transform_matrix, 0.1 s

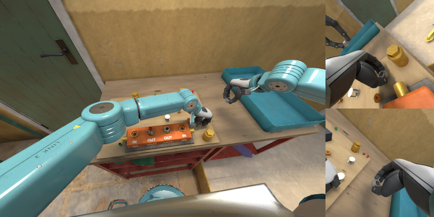R 482 -377 155, 0 0 -100, 100 -3 0, 22, tips 15 27 124, 24 63 126, 7 65 125. L 428 -243 38, 0 0 -100, -13 99 0, 22, tips 15 -29 124, 24 -65 126, 6 -67 125. Base. Head -8 51. Camera 160 -10 536, 62 -8 -78, -13 -99 0
right matrix: 0.031 1.000 0.002 0.482 1.000 -0.031 0.001 -0.377 0.002 0.002 -1.000 0.155; gripper: 0.022; thumb: 0.015 0.027 0.124; index: 0.024 0.063 0.126; middle: 0.007 0.065 0.125
left matrix: -0.992 -0.125 0.002 0.428 -0.125 0.992 0.003 -0.243 -0.003 0.003 -1.000 0.038; gripper: 0.022; thumb: 0.015 -0.029 0.124; index: 0.024 -0.065 0.126; middle: 0.006 -0.067 0.125
base: 0.000 0.000 0.000
head: -0.132 0.893

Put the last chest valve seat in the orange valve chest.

right matrix: 0.031 1.000 0.002 0.482 1.000 -0.031 0.001 -0.377 0.001 0.002 -1.000 0.156; gripper: 0.007; thumb: 0.016 0.034 0.123; index: 0.023 0.059 0.125; middle: 0.007 0.062 0.124
left matrix: -0.988 -0.151 0.002 0.427 -0.151 0.988 0.003 -0.230 -0.002 0.003 -1.000 0.069; gripper: 0.007; thumb: 0.016 -0.036 0.123; index: 0.024 -0.062 0.125; middle: 0.006 -0.064 0.124
head: -0.131 0.892
